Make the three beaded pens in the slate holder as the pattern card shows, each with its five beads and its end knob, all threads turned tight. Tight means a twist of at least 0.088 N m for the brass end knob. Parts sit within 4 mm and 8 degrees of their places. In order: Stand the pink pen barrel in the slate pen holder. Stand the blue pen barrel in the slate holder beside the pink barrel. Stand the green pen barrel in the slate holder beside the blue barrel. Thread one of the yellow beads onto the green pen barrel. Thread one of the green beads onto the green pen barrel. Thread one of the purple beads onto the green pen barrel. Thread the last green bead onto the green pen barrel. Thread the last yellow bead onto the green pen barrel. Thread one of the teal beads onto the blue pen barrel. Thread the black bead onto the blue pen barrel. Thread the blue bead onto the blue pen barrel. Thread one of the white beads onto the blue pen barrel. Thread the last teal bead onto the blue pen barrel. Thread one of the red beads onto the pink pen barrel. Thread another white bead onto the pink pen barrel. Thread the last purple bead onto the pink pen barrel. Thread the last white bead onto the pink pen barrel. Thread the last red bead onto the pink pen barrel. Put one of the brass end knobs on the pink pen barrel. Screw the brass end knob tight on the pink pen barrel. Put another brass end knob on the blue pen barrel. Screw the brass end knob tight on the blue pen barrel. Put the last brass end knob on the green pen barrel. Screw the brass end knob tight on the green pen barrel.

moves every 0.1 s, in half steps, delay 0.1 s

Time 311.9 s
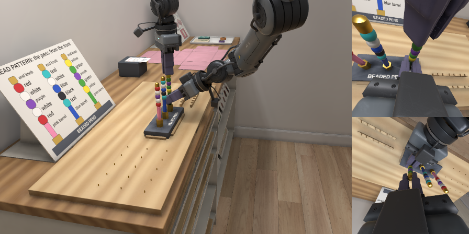C525 R486582511500600500515500401012e502483576 L484605511421553530536500593010e550523432

R500500498500602500500e516522504
R500500500500602500500
R500500500500604500500
R500500498500604500500e516516502
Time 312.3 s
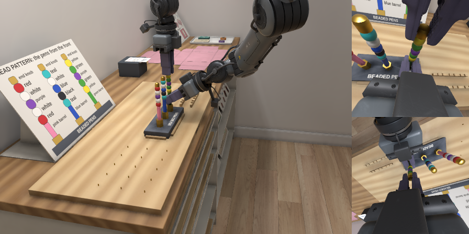C525 R486582511500600500440500420012e506489577 L484605511421553531536500593010e550524432

R500500498500602500500e504502501
R498500498500602502500e500500500
R500500498500604502500e500500502
R500500498500604500500e502500502
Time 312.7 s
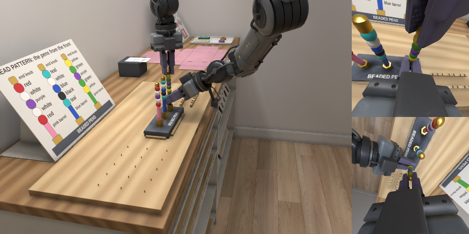C525 R486582510500600500401500487012e507489577 L484605511421553531536500593010e550524432

R500500500498604500500e502500502
R500500498500602502500e500500502
R500500498500602500500e498500500
R498500498500604500500e500500500
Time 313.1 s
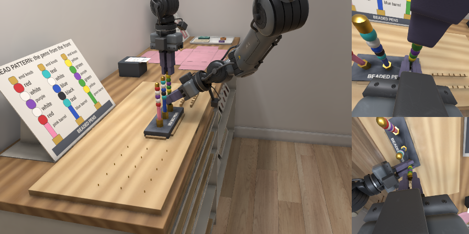C525 R487582510500600500422500562012e507489577 L484605511421553531536500593010e550524432

R498500500500604500500e500500500
R500500500500604502500
R500500500500604502500e516518502
R500500498498594500500
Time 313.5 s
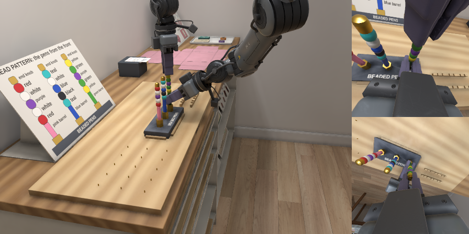C525 R486582510500600500491500600012e509491577 L484605511421553531536500593010e550524432

R498500500500554500500
R500500500500516500500
hold
hold
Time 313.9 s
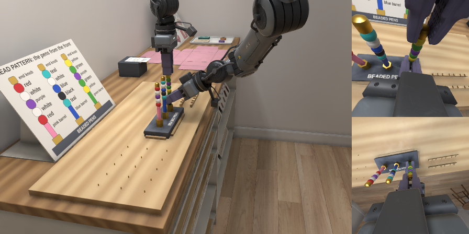C525 R486582510500600500525500597012e510493577 L484605511421553531536500593010e550524432

hold
R500500500500500500511
hold
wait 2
R500500498500498500500
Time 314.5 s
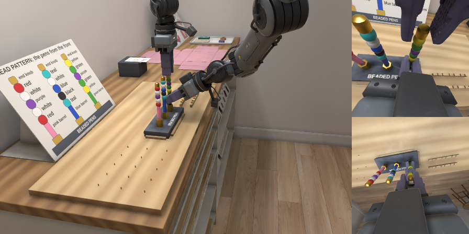C525 R486582511500600500525500597023e510493577 L484605511421553530536500593010e550524432

R500500498500464500500
R500500500500422500500
R502500500500402500500e481474504
R502500500500398500500
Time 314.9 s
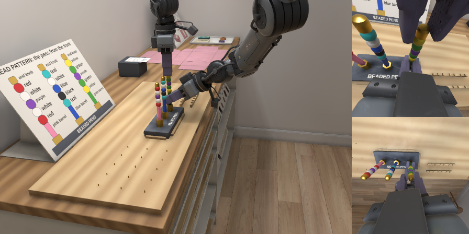C525 R486582510500600500485500599023e507490577 L484605511421553530536500593010e550524432

R500500500500396500500
R500502500500396500500
R500500500500396500500e476472497
R500500500500396500500
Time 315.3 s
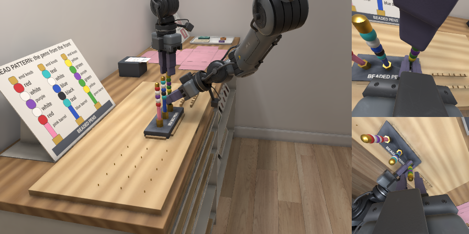C525 R486582510500600500419500558023e503484576 L484605511421553530536500593010e550524432

R500500500500398500500
R502500500500398498500
R502500500500396498500e477468491
R500500500500396500500
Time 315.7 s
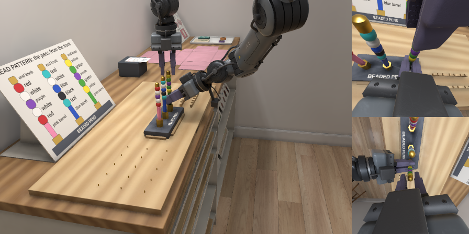C525 R486582510500600500402500482023e498478575 L484605511421553531536500593010e550524432

R500498500500398500500
R500500500500398500500e477468487
R500500500500396500500
R500500500500396500500
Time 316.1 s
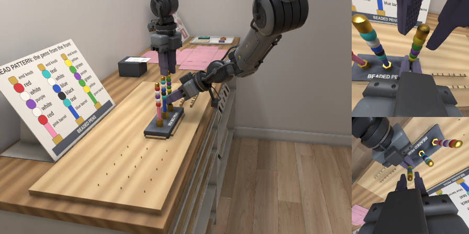C525 R486582510500600500444500417023e493471572 L484605511421553530536500593010e550524432

R500500500500398500500
R502500500500398500500e478464481
R502500500500396500500e486476486
R500498500500396500500e496492498
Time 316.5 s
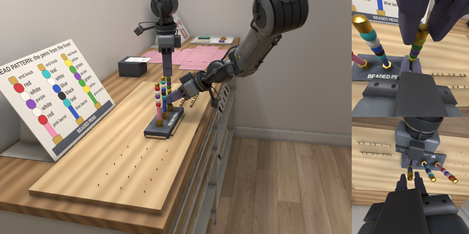C525 R486582510500600500521500402023e489465568 L484605511421553530536500593010e550524432

R500500500500398498500e500498502
R500500500500398500500e502502502
R500500498500396500500e500498502
R500500500500396500500e500500500
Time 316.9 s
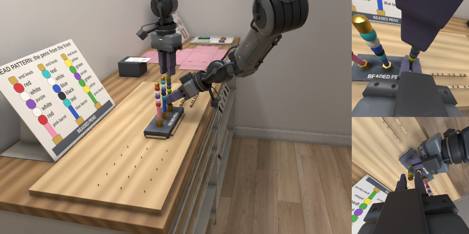C525 R486582510500600500585500447023e489465568 L484605511421553530536500593010e550524432

R500500500500396500500e503504504
R502500500500398500500e500500500
R500500500500398500500e500500500
R500500500500398500500
